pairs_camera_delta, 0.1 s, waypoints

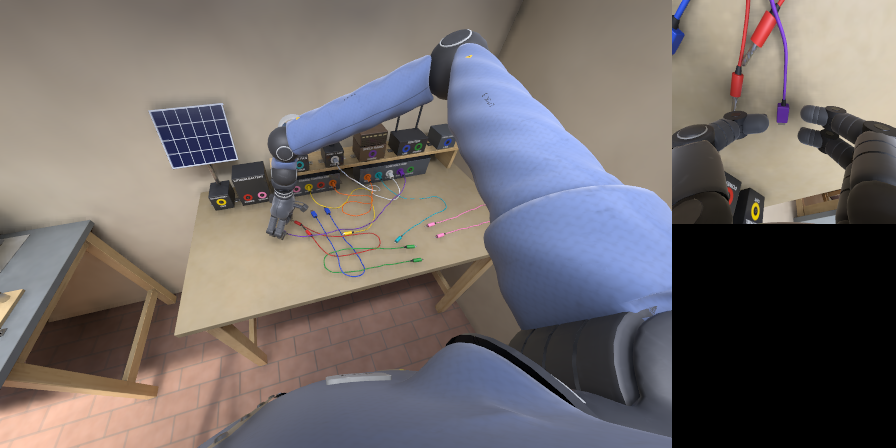R -205 15 869, -19 64 75, -27 70 -66, 35, tips 0 -30 159, 15 28 160, -15 28 160. Base. Head -15 49. Camera 1559, 0 -65 -76

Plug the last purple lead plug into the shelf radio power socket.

position x=+0 y=+2 z=+3 rotation rx=+0.0 ry=+0.3 rz=+0.3 grip=-5 thumb thumb_x=+0 thumb_y=+4 thumb_z=+0 index index_x=+0 index_y=-5 index_z=+0 middle middle_x=+0 middle_y=-4 middle_z=+0 | base forward=+0 left=+0 turn_left=+0.0 | head pan=+0.5 tilt=+0.0
